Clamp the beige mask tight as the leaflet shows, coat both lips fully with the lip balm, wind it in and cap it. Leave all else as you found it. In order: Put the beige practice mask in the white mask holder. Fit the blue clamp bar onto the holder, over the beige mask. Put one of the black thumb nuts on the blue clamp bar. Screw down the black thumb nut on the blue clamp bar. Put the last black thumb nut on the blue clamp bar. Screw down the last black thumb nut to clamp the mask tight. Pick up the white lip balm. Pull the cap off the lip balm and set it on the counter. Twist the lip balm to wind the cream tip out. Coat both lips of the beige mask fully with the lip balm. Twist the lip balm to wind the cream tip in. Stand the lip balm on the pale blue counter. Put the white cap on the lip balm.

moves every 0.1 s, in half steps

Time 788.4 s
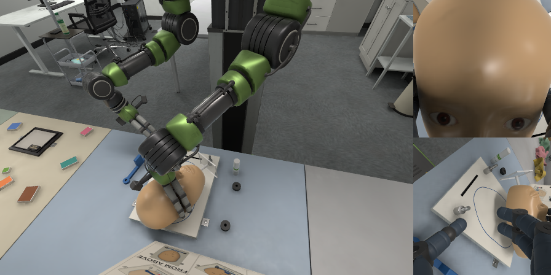C546 R451627374569562463529429435040t500471645i512528647m488528647e478560442 L471637323507599489437513577126t500581641i512422644m488421643e539549371

L499506550502430513500
L506506551504438514500
L509510548504446514500
L510518540505456512500
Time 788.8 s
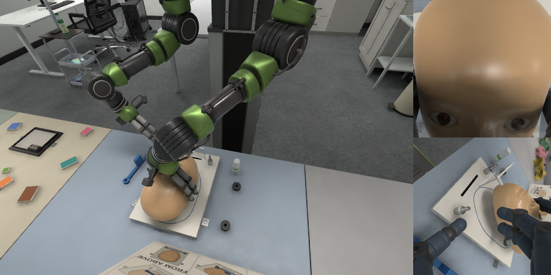C546 R452627374569562463529429435040t500471645i512528647m488528647e478560442 L470638332503600493410505542126t500581641i512422644m488421643e548555380

L509528532504468511500
L507534519502480507500
L505532512
L502520504
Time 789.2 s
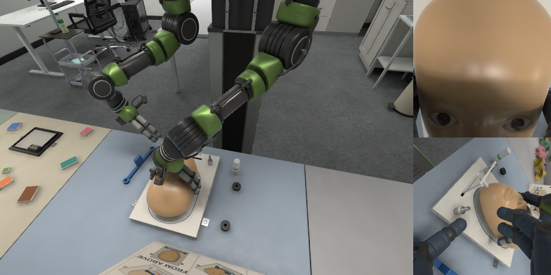C546 R452627374569562463529429435040t500471645i512528647m488528647e478560442 L471644336499600495404501528126t500581641i512422644m488421643e552557384

hold
hold
Lt500492504m500511504
L503498503
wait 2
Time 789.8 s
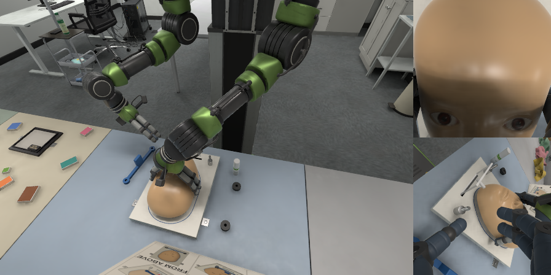C546 R452627374569562463529429435040t500471645i512528647m488528647e478560442 L471645336499600495404500528126t500582641i512422644m488422644e552557384

hold
hold
L503496503
hold
hold
L502498501
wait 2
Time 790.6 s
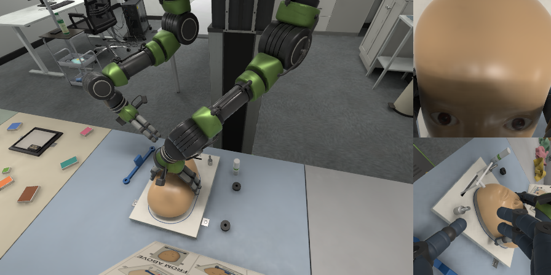C546 R452627374569562463529429435040t500471645i512528647m488528647e478560442 L471645337499600495404500528126t500582641i512422644m488422644e552557384

L503500500
L503504497
L502506494
L501508496
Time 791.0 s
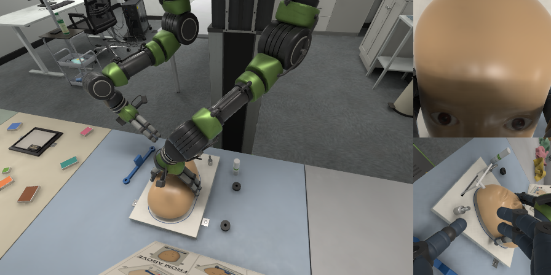C546 R452627374569562463529429435040t500471645i512528647m488528647e478560442 L471646336499600495404500528126t500582641i512422644m488422644e551556383

L503508497
L502508501
L502506501
L502504504500500500500t500490504i500508503m500509504
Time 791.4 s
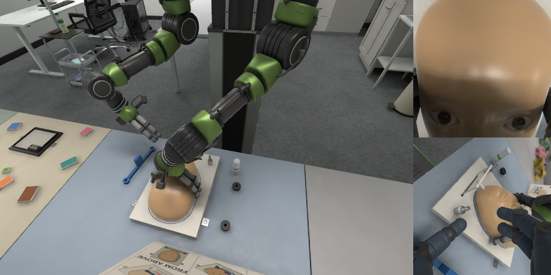C546 R451627374569562463529429435040t500471645i512528647m488528647e478560442 L471647336499600495404500528126t500582641i512422644m488422644e550556382

L505504504
L503506503
L502506501
L500508500
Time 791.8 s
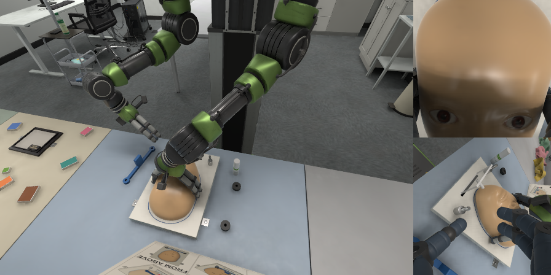C546 R452627374569562463529429435040t500471645i512528647m488528647e478560442 L471649336499600495404501528126t500581641i512422644m488421644e550556382

L502508501
L503510503
L503498503
Lm500511504
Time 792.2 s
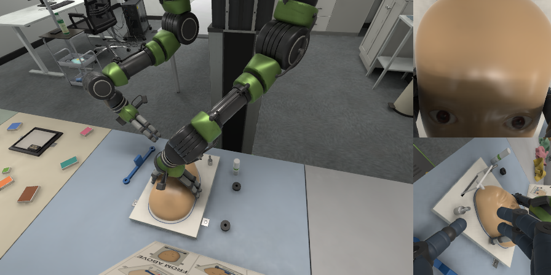C546 R452627374569562463529429435040t500471645i512528647m488528647e478560442 L471649336500600495404501528126t500581641i512422644m488421644e549555382

hold
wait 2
L502498501
L502496501
L502492501
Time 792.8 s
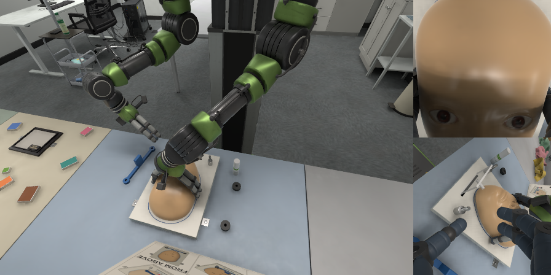C546 R452627374569562463529429435040t500471645i512528647m488528647e478560442 L471649336499600495404501528126t500581641i512422644m488422644e550556382

L502490501
L501486498
L500486497
L500486497
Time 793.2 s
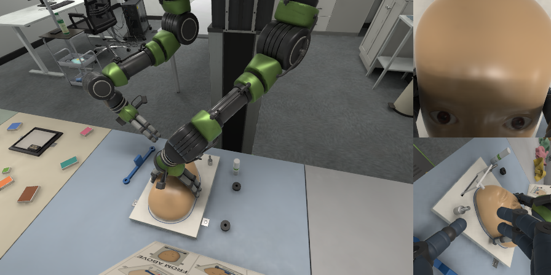C546 R452627374569562463529429435040t500471645i512528647m488528647e478560442 L471647336499600495404501528126t500581641i512422644m488422644e550556382

L500490497
L500492497
L498496499
hold
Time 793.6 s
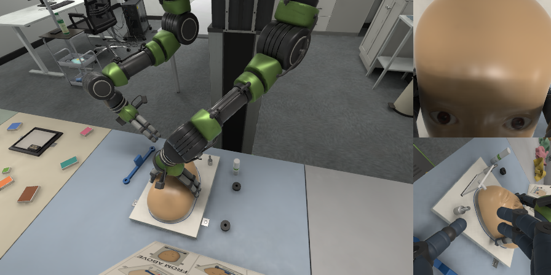C546 R452627374569562463529429435040t500471645i512528647m488528647e478560442 L471646335499600495404501528126t500581641i512422644m488422644e550556382

L500498500
hold
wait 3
L504500501
L504502501
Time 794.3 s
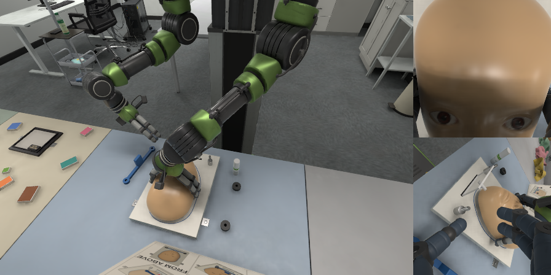C546 R452627374569562463529429435040t500471645i512528647m488528647e478560442 L471646335499600495404501528126t500581641i512422644m488422644e550556382

L506504500
L504504501
L504504501
L503504503
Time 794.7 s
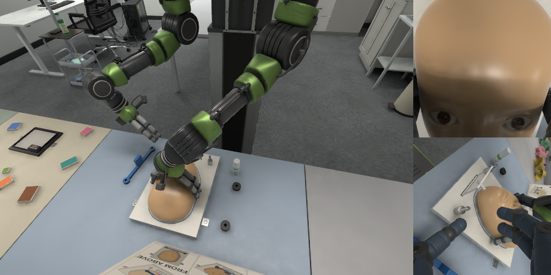C546 R452627374569562463529429435040t500471645i512528647m488528647e478560442 L471647335499600495404501528126t500581641i512422644m488422644e550556382

L503504503
L503504503
L502506501
L502506501
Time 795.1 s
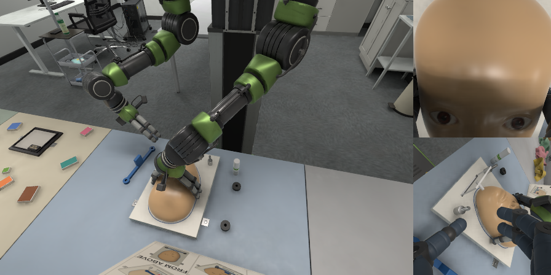C546 R452627374569562463529429435040t500471645i512528647m488528647e478560442 L471648335499600495404501528126t500581641i512422644m488422644e550556382

L502506501
L502506501
L502506501498500499500
L502506501
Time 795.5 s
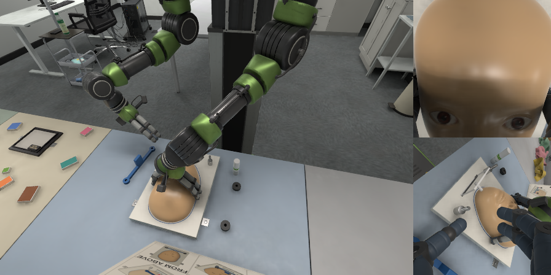C546 R452627374569562463529429435040t500471645i512528647m488528647e478560442 L471650335499600495404501528126t500581641i512422644m488422644e549555381

hold
hold
hold
L502498501
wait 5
Lt500495502i500505502m500506502
Lt500499500i500501500m500501500
Lt500501499i500499499m500499499
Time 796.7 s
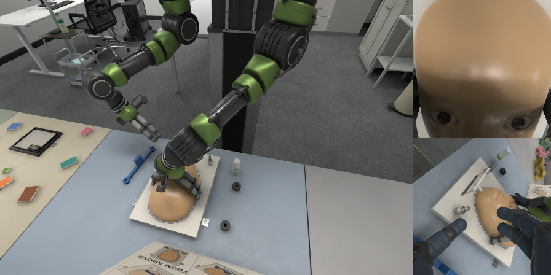C546 R452627374569562463529429435040t500471645i512528647m488528647e478560442 L471650335500600495404501528126t500582640i512421643m488421643e549555381

Lt500502498i500497498m500497498
L503498503t500504498i500496498m500496498
Lt500507495i500491494m500491494
Lt500510494i500488493m500488493
Li500490493
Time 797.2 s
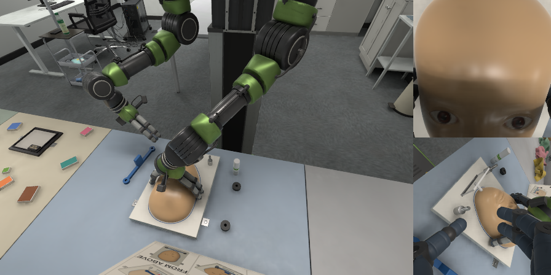C546 R452627374569562463529429435040t500471645i512528647m488528647e478560442 L471650335500600495404501528126t500589636i512413638m488413638e549555381

Lm500494496
Lt500502499i500497498
hold
Lt500501499m500499499
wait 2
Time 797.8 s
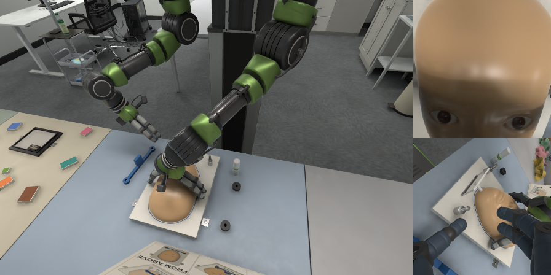C546 R452627374569562463529429435040t500471645i512528647m488528647e478560442 L471650335500600495404501528126t500594633i512406634m488407634e549555381

R500498500502498510500i500499500m500499500 L502482501
R498500499507496519500t500506499i500495499m500495499 L503462500t500495504i500504502m500505503
R496500499511494533500t500503500i500498500m500498500 L507436498499500504500t500487510i500511508m500512509
R496502499511492545500t500506499i500495499m500495499 L518420495496502510500t500488509i500511508m500512509
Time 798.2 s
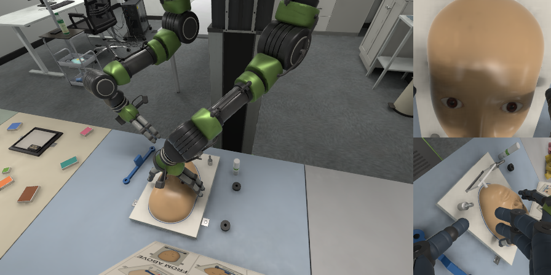C546 R451628374562571467538436433034t500474645i512525646m488525646e479560444 L472644335499600494404500528126t500587639i512412638m488413639e551556383

R493504499511490557500t500513496i500489497m500489497 L543410490490504523500t500488508i500513508m500512508
R490506499508490566500t500499500i500501500m500501500 L570408487482508535500t500486505i500514507m500514506
R487508502503490572500i500503501m500503501 L595416485476510540500t500486503i500513505m500514504
R486510504498490575500t500493503i500506502m500506502 L612428482471510539500t500489502i500510503m500511503
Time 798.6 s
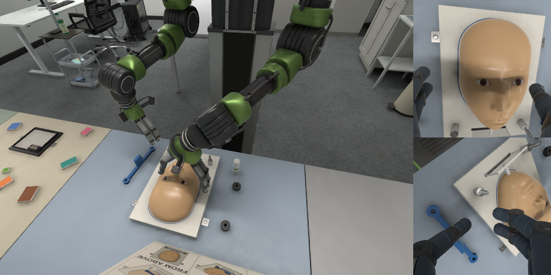C546 R448630374533591473562458434031t500476644i512523646m488523646e479558452 L482629332480597485407486533125t500570645i512427646m488429646e566560394

R483512507486488576500 L622446480469510532500t500488500i500511501m500511501
R479512508478486574500 L625462479470510525500t500487500i500513500m500513500
R475514513470484570500 L619480480474510517500t500488500i500512500m500512500
R473514516465482567500 L611490483477508511500t500488500i500512500m500512500
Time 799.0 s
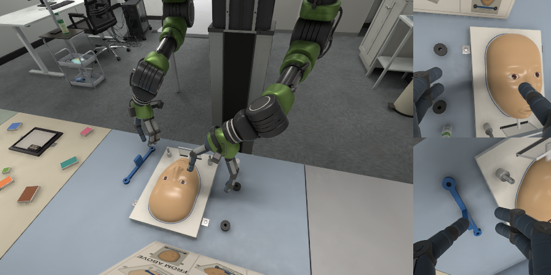C546 R443632375496593463580481443033t500474646i512525647m488525647e475555465 L502623328466590472411479541097t500556645i512442647m488443647e579561409

R473516519464482562500 L596498488481508507500t500488500i500512500m500512500
R474514517464484556500 L580500491486506504500t500488500i500512500m500512500
R477514514467484546500 L565502493489506501500t500488500i500512500m500512500
R479514508470486537500 L549502493492504501500t500488500i500512500m500512500
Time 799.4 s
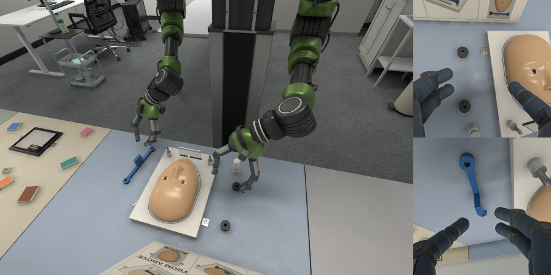C546 R439634377474579444589497454033t500474646i512525647m488525647e468551476 L515623327462586466414480546068t500542645i512456647m488457647e580560416

R484518500478488526500 L531502495t500488500i500512500m500512500
R488520492484492515500 Lt500489500i500512500m500512500
R492516491 Lt500495500i500511500m500506500
R497508495497498503500 L503500500t500496500i500505500m500505500
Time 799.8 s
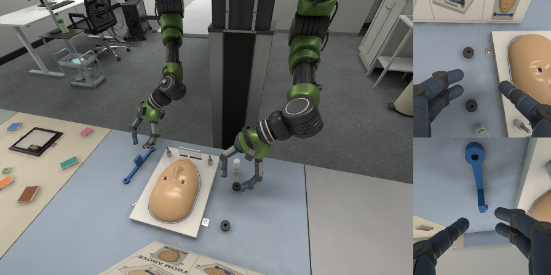C546 R436637376470571436591501458033t500474646i512525647m488525647e467550476 L518623326462585465414481547045t500531646i512469647m488468647e579559418

R498502499 Lt500499500i500501500m500501500
Lt500495499i500502499m500504499
Lt500499500i500502500m500503500
Lt500496499i500504499m500503499
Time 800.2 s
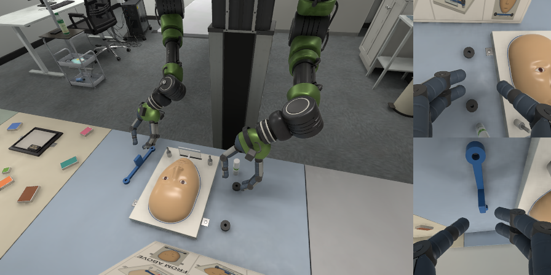C546 R436637376470571436591501458033t500474646i512525647m488525647e467551476 L518623326462585465414481547040t500528645i512471646m488471646e579559418

R498500496507500495500 Lt500501500i500501500m500501500
R493500483519500490500
R487502472534500482500
R484506464547500477500
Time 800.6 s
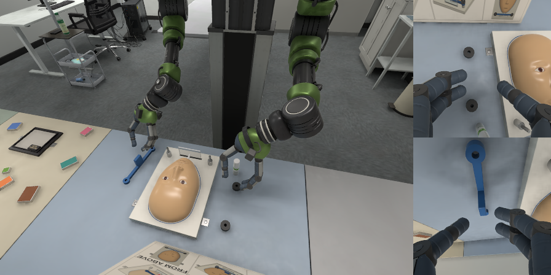C546 R435638373474580445591501458033t500474646i512525647m488525647e470552473 L518623326462585465414481547039t500529645i512472646m488472646e579559418

R483512461552498474500
R485520463554498473500
R487528470547498477500
R490534478533500484500
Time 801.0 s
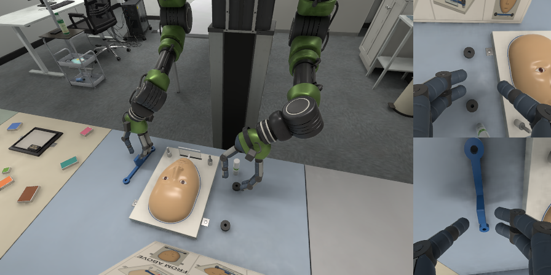C546 R433642368487595470591500459033t500474646i512525647m488525647e474558458 L518623326462585465414481547040t500529645i512472646m488472646e579559418

R493534486521500492500
R495530493
R497520497t500506500i500495500m500495500
hold
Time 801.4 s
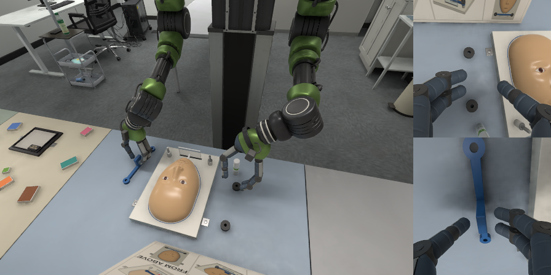C546 R432646366489597477591500459032t500475646i512524647m488524647e472559450 L518623326462585465414481547040t500529645i512472646m488472646e579559418

Rt500506500i500495500m500495500
R502500501t500506500i500495500m500495500
Rt500506500i500495500m500495500
Rt500506500i500495500m500495500
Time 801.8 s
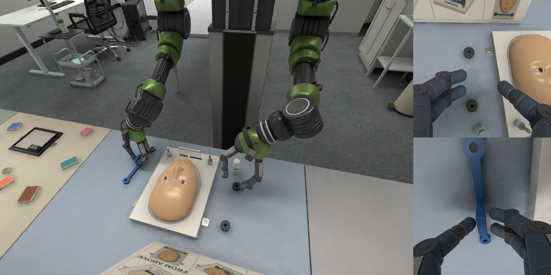C546 R432647366489597476591500459016t500484646i512517647m488517647e472559449 L518623326462585465414481547040t500529645i512472646m488472646e579559418

Rt500506500i500495500m500495500
Rt500506500i500495500m500495500
Rt500504500i500495500m500495500
Rt500502499i500499500m500499500
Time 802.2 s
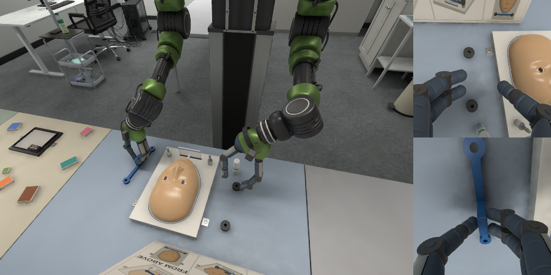C546 R432647366489597476591500459009t500487647i512513647m488513647e472559450 L518623326462585465414481547040t500529645i512472646m488472646e579559418

Rt500508496i500495498m500495498
Rt500514493i500491496m500490496
Rt500517491i500487494m500487494
Rt500516492
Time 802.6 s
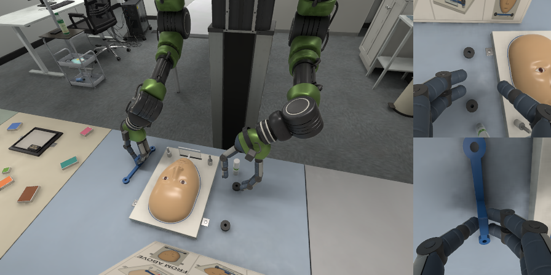C546 R432647366489597476591500459007t500490645i512513647m488513647e472559450 L518623326462585465414481547040t500529645i512472646m488472646e579559418

hold
Rt500515493m500487494
hold
hold
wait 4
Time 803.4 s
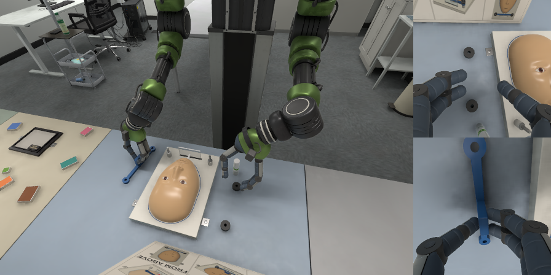C546 R432647366489597476591500459007t500490645i512513647m488513646e472559450 L518623326462585465414481547040t500529645i512472646m488472646e579559418

R503480503498496499500
R509460505500490497500
R526440510497470495500
R543430514495446493500
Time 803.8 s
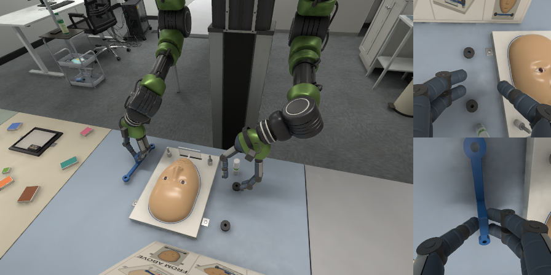C546 R433642366492597476593499464007t500490645i512513647m488513646e473559453 L518623326462585465414481547040t500529645i512472646m488472646e579559418

R565426523494422492500
R580422525491406492500
R591426524488398495500
R598432519487394497500
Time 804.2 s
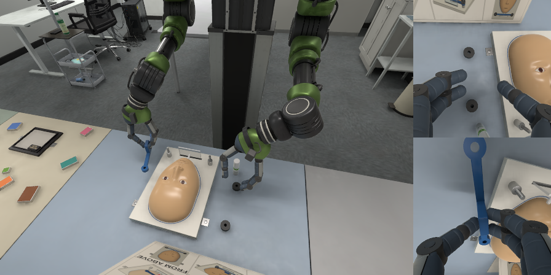C546 R446630370509596472599494512007t500490645i512513647m488513646e477553469 L518623326462585465414481547040t500529645i512472646m488472646e579559418

R601446509489392501500
R602458499493392502500
R598476488496398505500
R594488481500406506500
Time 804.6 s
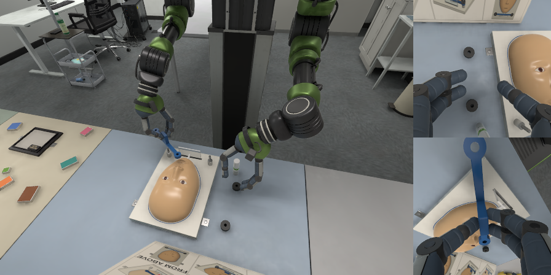C546 R463622371524595479574496567007t500490645i512513647m488513646e475549478 L518623326462585465414481547040t500529645i512472646m488472646e579559418

R585500476503418505500
R575506475506428505500t500514494i500486494
R564516479507440504500
R551522484506452502500
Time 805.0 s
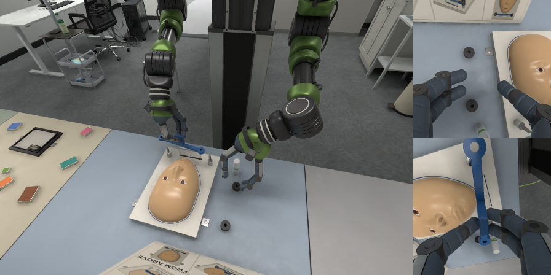C546 R476623368526596493539496592007t500489645i512513646m488513646e469552473 L518623326462585465414481547040t500529645i512472646m488472646e579559418

R533528489504470501500
R518528495502484501500
R507520498
R503510503500498500500
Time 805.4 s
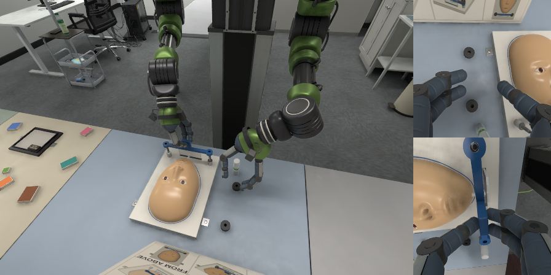C546 R480627366526597498526495596007t500489645i512513646m488513646e467554469 L518623326462585465414481547040t500529645i512472646m488472646e579559418

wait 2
R500500500
hold
R500502500
R500506500503500500500
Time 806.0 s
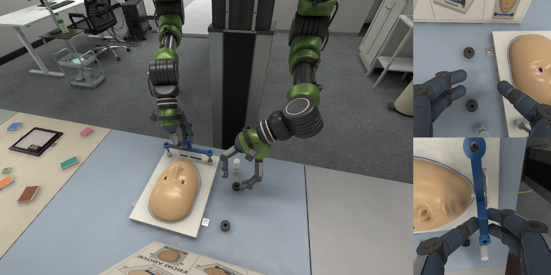C546 R480628366526596498526495596007t500489645i512513646m488513646e467554468 L518623326462585465414481547040t500529645i512472646m488472646e579559418

R501510498
R501512498
R500512500
R500508500
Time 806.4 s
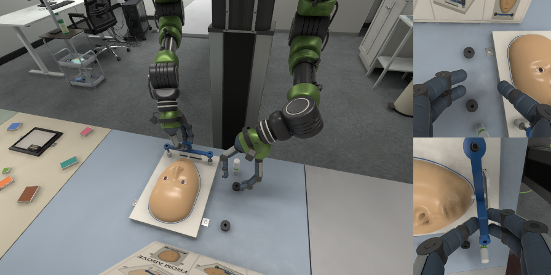C546 R480630366526596499526494596007t500489645i512513646m488513646e467554467 L518623326462585465414481547040t500529645i512472646m488472646e579559418

R499506502
R502504501
R502506504
R502508501
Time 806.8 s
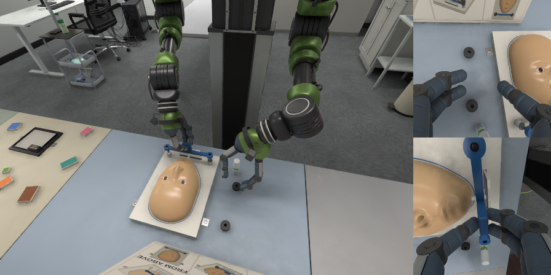C546 R480631366526596499526494596007t500489645i512513646m488513646e467555467 L518623326462585465414481547040t500529645i512472646m488472646e579559418

R500508503
R500510500
R499512502
R500514500
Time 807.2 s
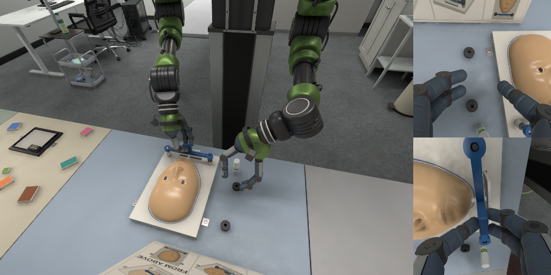C546 R480633366526596499526494596007t500489645i512513646m488513646e467555467 L518623326462585465414481547040t500529645i512472646m488472646e579559418

R502514501
R502514501
R502514501
R499512502
